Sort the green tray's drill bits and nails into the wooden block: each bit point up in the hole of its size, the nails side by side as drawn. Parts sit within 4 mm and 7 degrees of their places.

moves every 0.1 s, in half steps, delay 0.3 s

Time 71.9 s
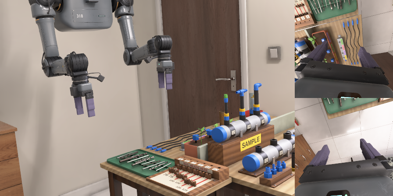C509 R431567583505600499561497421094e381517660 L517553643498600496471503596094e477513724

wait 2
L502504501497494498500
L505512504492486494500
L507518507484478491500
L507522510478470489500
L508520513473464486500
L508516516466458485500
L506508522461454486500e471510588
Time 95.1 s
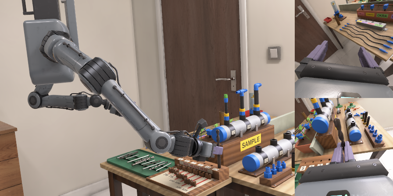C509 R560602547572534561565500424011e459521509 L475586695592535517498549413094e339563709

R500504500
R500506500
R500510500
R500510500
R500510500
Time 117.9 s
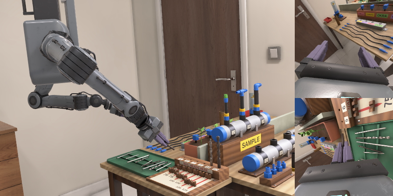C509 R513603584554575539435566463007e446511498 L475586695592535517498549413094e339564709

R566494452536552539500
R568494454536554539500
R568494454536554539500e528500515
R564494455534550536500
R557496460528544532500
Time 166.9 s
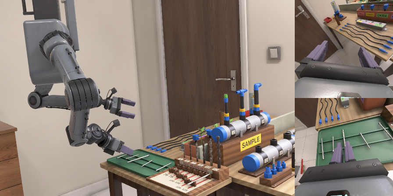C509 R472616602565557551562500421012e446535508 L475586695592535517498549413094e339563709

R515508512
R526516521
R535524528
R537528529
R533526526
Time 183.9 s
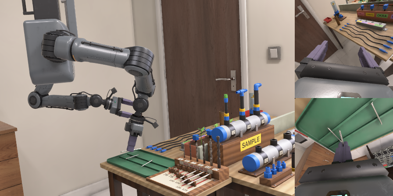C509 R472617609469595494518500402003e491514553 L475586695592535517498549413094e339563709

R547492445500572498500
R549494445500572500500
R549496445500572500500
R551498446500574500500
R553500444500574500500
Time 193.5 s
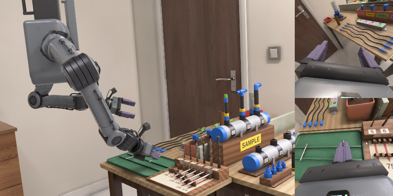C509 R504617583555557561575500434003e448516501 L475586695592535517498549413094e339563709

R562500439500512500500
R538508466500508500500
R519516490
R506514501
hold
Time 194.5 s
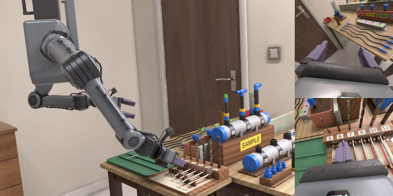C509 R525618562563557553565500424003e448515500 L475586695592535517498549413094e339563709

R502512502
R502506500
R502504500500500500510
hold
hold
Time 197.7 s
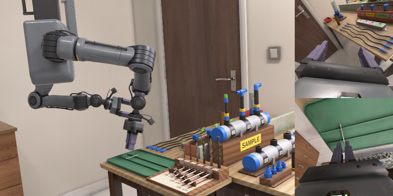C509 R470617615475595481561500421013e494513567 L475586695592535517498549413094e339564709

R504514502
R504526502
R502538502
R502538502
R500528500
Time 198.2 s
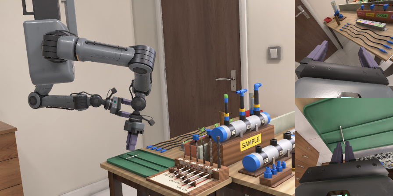C509 R471618616475595481561500421013e494513567 L475586695592535517498549413094e339564709

R502516500
R502508500
hold
hold
R500500500500500500488
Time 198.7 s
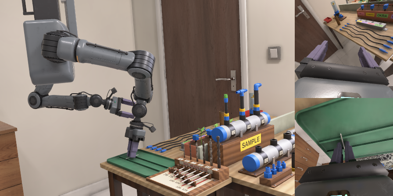C509 R471626616475595481561500421013e493518570 L475586695592535517498549413094e339564709

hold
hold
hold
hold
hold
R500484500500502500500
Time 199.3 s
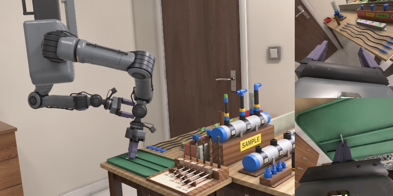C509 R471627616475595481561500421003e492518570 L475586695592535517498549413094e339564709

R500468496500506500500
R508464487500522500500
R517468476500542500500
R525476463500560500500
R527482457500570500500
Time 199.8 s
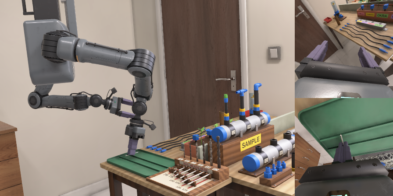C509 R471622615475595482557500418003e493516568 L475586696592535517498549413094e339564709

R530486455500574502500
R531488457500576502500
R533490458500576500500e460492411
R535490456500576498500e456488414
R535490456500576500500e453488420
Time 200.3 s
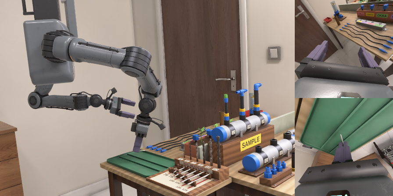C509 R479616605469595500499500400003e489514545 L475586695592535517498549413094e339564709

R537494458500576500500
R539496460502576500500
R541496459500576500500
R543500457500576500500
R545502459500576498500
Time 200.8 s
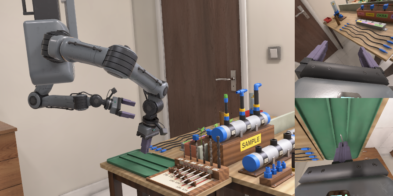C509 R489614593477595521431500427003e477512523 L475586695592535517498549413094e339564709

R545504459500576500500
R545504457500576500500e467494472
R547506457500576500500e473492477
R547508457500576500500
R547508457500576500500
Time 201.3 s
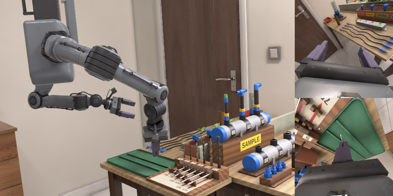C509 R501614581497595531400500493003e464511510 L475586695592535517498549413094e339564709

R545508457500574498500
R541508461500566498500
R534510468500554500500
R524514483498534500500
R512520497498514500500
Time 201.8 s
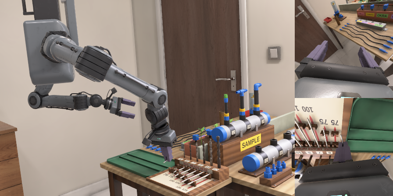C509 R514616569519595525420500560003e458511505 L475586695592535517498549413094e339564709

R506514501500504500500
R502506500
hold
hold
R500508502
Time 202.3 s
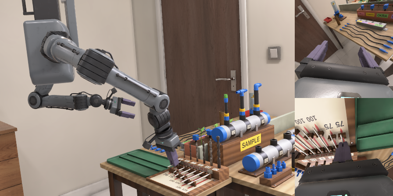C509 R519620566524595520435500576003e459513506 L475586696592535517498549413094e339564709

R502514502
R502516502
R502512502
R502508500
R502504500500500500510
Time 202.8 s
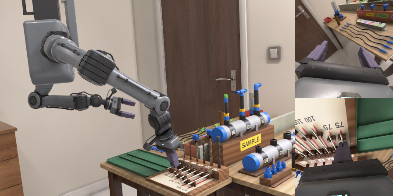C509 R519622566524595520435500576003e459514507 L475586695592535517498549413094e339564709

hold
hold
R500500500
hold
hold
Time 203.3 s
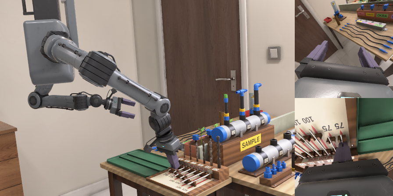C509 R519624567524595520435500576003e460515508 L475586695592535517498549413094e339564709

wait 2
R496488498
R493474493500500500540
R488460480500500500540
R482454468500500500540
R476454447500500500540
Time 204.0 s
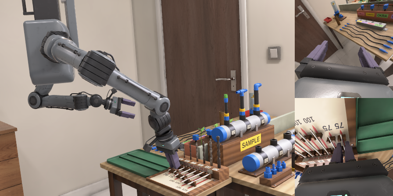C509 R519622566524595520435500576013e459515507 L475586696592535517498549413094e339564709

R471458426500500500540
R470460416500500500540
R470462416500500502540
R475466424500500500540
R479472437500500500532
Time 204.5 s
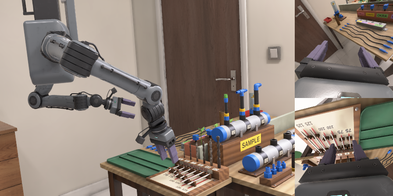C509 R513610552524595520435500576053e448506498 L475586695592535517498549413094e339564709

R483482456
R491490475
R497496490
hold
R500500500
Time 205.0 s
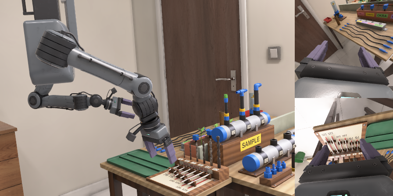C509 R507602535524595520435500576094e434498492 L475586695592535517498549413094e339564709

hold
hold
hold
hold
hold
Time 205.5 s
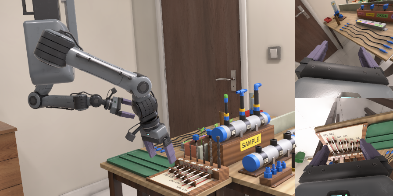C509 R506602534524595520435500576094e433497492 L475586695592535517498549413094e339564709

hold
hold
hold
hold
hold
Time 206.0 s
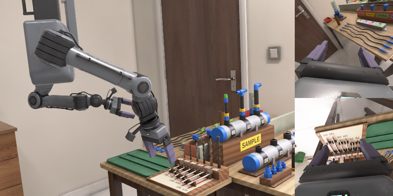C509 R506602534524595520435500576094e433497492 L475586695592535517498549413094e339564709

done
